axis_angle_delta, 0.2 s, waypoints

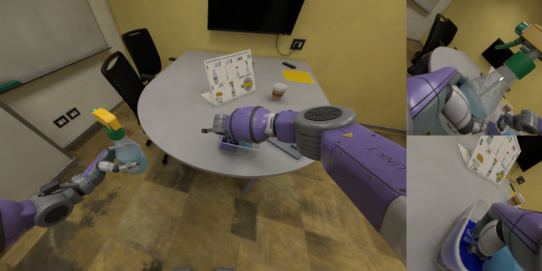R 617 -135 44, -7 -25 -97, 96 -28 0, 3, tips 14 33 125, 21 51 126, 3 52 127, -12 47 122. L 416 235 202, 34 -93 -14, -94 -34 0, 61, tips 15 -11 124, 21 -89 127, 4 -86 125, -13 -88 121. Base. Head 0 48. Camera 155 0 589, 67 0 -74, 0 -100 0

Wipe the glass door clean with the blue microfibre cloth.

right position: 0.2 0.5 2.3; gripper: 0.0; thumb: 0.7 4.9 -2.9; index: -0.4 -3.0 -1.7; middle: 0.3 -1.7 -1.0; ring: 0.0 0.0 0.0
left position: 0.0 0.0 0.1; rotation: 1.00 -0.07 -0.03 0.1; gripper: 4.6; thumb: 0.4 -4.9 -1.6; index: 0.0 2.2 0.0; middle: 0.1 2.1 -0.5; ring: 0.1 0.8 0.0
base: 0.0 0.0 0.0
head: 0.0 -0.1
